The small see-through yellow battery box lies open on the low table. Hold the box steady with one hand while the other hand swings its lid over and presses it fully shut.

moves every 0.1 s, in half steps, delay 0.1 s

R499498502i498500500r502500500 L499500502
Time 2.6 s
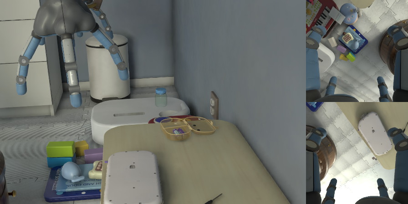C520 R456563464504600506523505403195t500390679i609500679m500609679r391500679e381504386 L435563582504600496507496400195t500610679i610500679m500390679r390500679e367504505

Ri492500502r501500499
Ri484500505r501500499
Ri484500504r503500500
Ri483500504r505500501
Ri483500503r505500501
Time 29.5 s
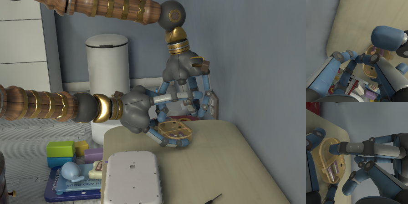C520 R514608528589521541544436437195t500389675i474500613m500609679r405501679e394547426 L527610531523597494475500403001t500506675i516504681m500486679r397501678e412512520

Rt500494498
Rt500494498r498501500
Rr498501500
Rt500493497
Rt500493497
Rt500492497
Rt500492497 Lr500499500
Rt500492496
R495502501t500491495 L498514499t500524504i516496499m500483500r577498500
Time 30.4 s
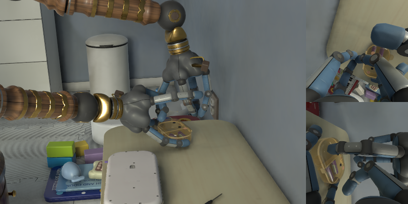C520 R515607528589521541544437436195t500383673i474500613m500609679r402503679e394547426 L527610531523597494475500403001t500506675i516504681m500486679r396501678e412512520

R491498499t500491495 L498506499t500527504i524496500m500478500r590498492
R484492495t500493497 L500490500t500530503i524497499m500475500r588498484e477512475
R480484491t500496498 L495464504t500522500i521499499m500478500r513500493
R474474485t500499500 L487442511t500522501i518500499m500480500r472501505
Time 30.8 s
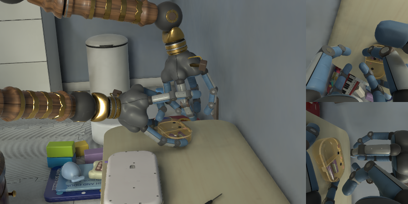C520 R513606528589521541545437436195t500377670i474500613m500609679r402503679e392548424 L527608532526596493474500403054t500537679i538500679m500463679r483499670e410513518

R468466479t500502502r500499500e476504463 L474434524t500518500i518500500m500481500r460501509
R465464477t500503503r499498500e474502457 L464434537t500518500i518500500m500482500r467500505
R466462475t500502502r499498500e477500456 L457442546t500517499i518500500m500482500r475500501
R467462476t500499500r499498500e479498457 L454452552t500517500i518500500m500482500r479500500
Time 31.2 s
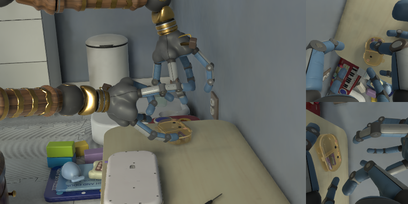C520 R506599523589521541545436437195t500379672i474500613m500609679r401502679e386549416 L521595538529595492474500403103t500562679i560500679m500439679r441500679e404514509

R467462476r499499500e483494458 L452456555t500517500i518500500m500482500r481500500
R470464480t500498499e488492461 L454462552t500517500i518500500m500482500r481500500
R475470483t500498500e490492469 L461468542t500517500i518500500m500482500r482500500
R482480487t500498500e494494478 L470476531t500515500i518500500m500482500r482500500
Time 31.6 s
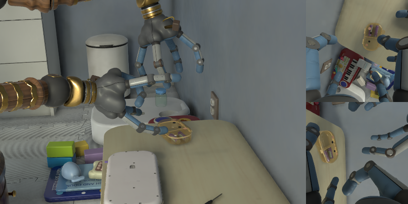C520 R499592518589522541545436437195t500377672i474500613m500609679r400500679e382548406 L511585548529595492474500403148t500584679i583500679m500417679r417500679e398517505

R487486490t500498499e497496485 L481482521t500516500i518500500m500482500r482500500
R491492495t500495498e498498492 L488490512t500514500i518500499m500483499r482500499
Rt500496498 L495494504t500511500m500488499
Rt500496498 Lt500507500
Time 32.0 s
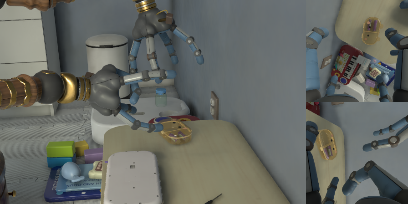C520 R497589516589521541544436437195t500372670i474500613m500609679r400500679e381547402 L508582552529595492474500403192t500605679i607500679m500393679r393500679e397518505

Rt500495497 Lt500504499
Rt500496498
Rt500496498
Rt500497498
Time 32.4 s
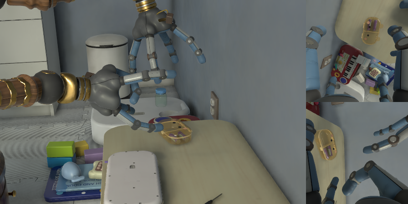C520 R497589516589521541544436437195t500367667i474500613m500609679r400500679e381547402 L508582552528596492474500403195t500610679i610500678m500390679r390500678e398518505

hold
hold
hold
hold
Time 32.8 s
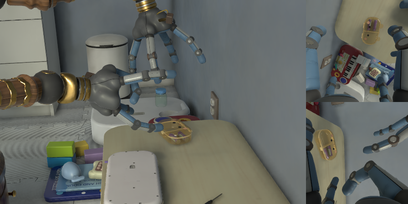C520 R497589516589521541544436437195t500364666i474500613m500609679r400500679e381547402 L508582552528596492474500403195t500610678i610500678m500390679r390500678e398518505

hold
hold
hold
hold
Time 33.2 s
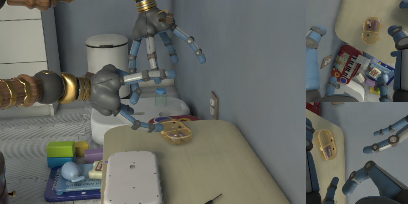C520 R497589516589521541544436437195t500364666i474500613m500609679r400500679e381547402 L508582552528596492474500403195t500610678i610500678m500390679r390500678e398518505

done
